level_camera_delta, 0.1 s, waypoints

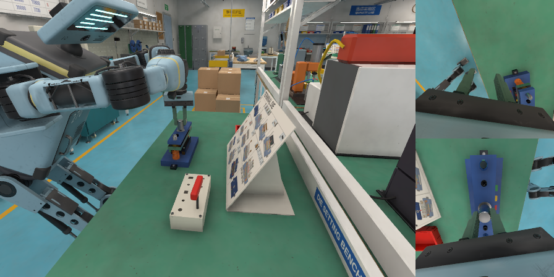R -112 307 833, 1 100 1, -100 1 -8, 25. L -195 282 1084, 0 100 -1, 80 -1 -60, 45. Base. Camera 449, 0 42 91, 100 0 0

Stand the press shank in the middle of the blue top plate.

R500499500500466500510 L501500500501499500500 B500500500
